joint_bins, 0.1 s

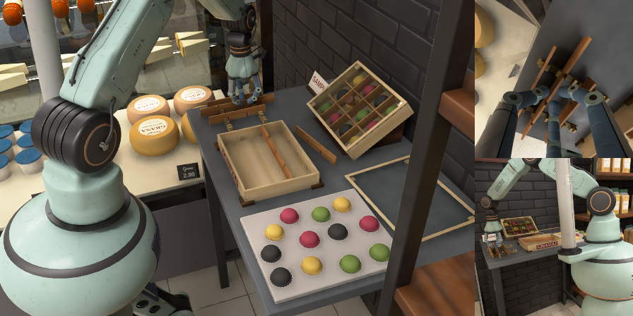R joints -44 44 84 -7 47 138, 398 405 23, 0 0 -100, 2 -100 0, 19, tips 0 -18 147, 15 9 146, -15 9 146. Torso joints 282. Base. Camera 106 -757 732, 17 77 -61, 96 -27 -7

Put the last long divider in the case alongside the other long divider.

128 128 128 128 127 128 34 128 128 128 128 128 128 128 128 128 128 128 128 128
